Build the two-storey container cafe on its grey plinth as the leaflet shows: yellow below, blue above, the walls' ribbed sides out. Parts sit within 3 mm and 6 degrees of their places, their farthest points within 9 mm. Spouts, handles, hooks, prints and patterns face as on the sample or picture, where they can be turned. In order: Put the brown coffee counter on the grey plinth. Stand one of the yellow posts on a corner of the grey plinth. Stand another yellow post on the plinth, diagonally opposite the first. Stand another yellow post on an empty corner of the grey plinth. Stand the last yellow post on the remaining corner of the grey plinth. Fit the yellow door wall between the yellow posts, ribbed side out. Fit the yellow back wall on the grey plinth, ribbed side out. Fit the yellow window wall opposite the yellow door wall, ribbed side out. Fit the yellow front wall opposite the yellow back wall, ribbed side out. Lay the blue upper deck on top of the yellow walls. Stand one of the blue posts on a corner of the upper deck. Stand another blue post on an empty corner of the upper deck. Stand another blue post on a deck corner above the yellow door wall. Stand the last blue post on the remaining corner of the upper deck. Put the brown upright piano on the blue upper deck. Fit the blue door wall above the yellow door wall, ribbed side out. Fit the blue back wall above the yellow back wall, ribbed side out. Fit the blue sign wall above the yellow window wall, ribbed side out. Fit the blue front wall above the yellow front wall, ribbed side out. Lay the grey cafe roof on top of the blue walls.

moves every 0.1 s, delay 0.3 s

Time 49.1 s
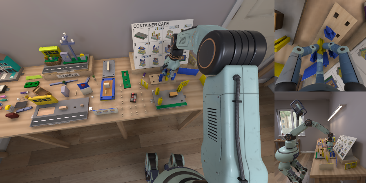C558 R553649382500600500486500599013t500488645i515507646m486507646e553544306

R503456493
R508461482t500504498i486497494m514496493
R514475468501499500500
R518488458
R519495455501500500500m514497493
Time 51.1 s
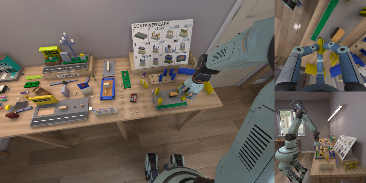C558 R572644339500600505483496598013t500488645i515508646m486507646e560517279

R501504500
R500504500
R500504500t500501499m515498493
R500504500
R500504499
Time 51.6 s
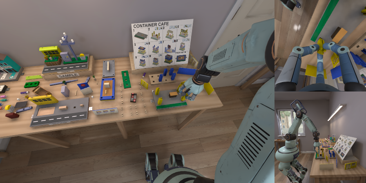C558 R573647339499600504485495599013t500488645i515508646m486508646e561519280

Rt500501500
R500502500
hold
hold
Rt500504499i481495491m519496491
R500502499t500509495i476492486m524493486
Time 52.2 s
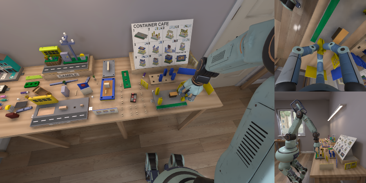C558 R573648338499600505485495599014t500488645i515508646m486508646e561519281

R500504499500499499500i475492485
R499507499m525493485
R499508500500499499500t500507497i477493487m524494487
R500508499
R500508499t500506497
R500507500
R500506500i476494487
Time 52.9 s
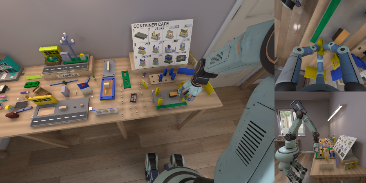C558 R573650338500600505483495598012t500490644i514508645m486507645e561520282

Rt500504498i476496487
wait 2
Rt500502499i488497494m512496494
Rt500501500i500500501m501500500
Rt500498500i502501500m498501500
Rt500496500i503503500m497503500
Rt500490501i505504500m495505500
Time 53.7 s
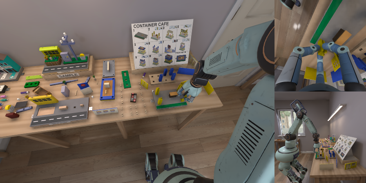C558 R573652338500600505483495598011t500491644i515506644m486506645e561521283

Rt500489502i506506501m494505501
Rt500491502m496503501
Ri501502501
Rt500497501i499500501
hold
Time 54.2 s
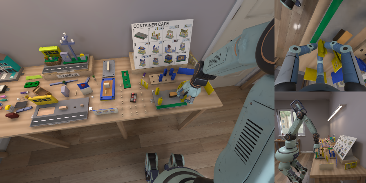C558 R573653338500600505483495598029t500479645i521512646m480512646e561521284

hold
R500490500
R499478500
R494466503500503500500
R487461508500506500500
R473470515499512500500
